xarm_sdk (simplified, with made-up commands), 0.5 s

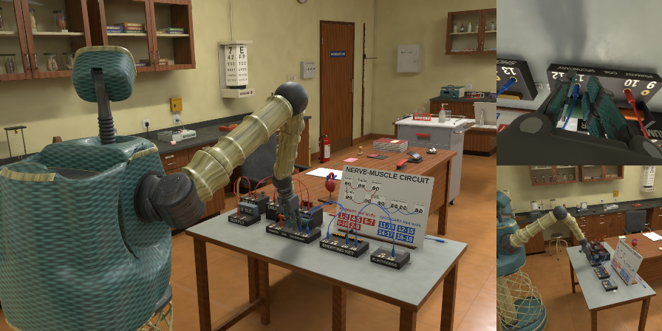R 827 -291 85, 28 -13 -95, 45 90 1, 22. Base. Camera -907 -936 817, 87 43 -24, 44 -90 -4
arm.set_servo_cartesian([826.9, -291.1, 85.1, 179.3, 17.9, 153.3])
arm.set_gripper_position(164)
base.move(0.0, 0.0, 0.0)

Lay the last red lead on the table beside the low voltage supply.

arm.set_servo_cartesian([795.7, -276.7, 178.0, 179.7, 17.7, 153.8])
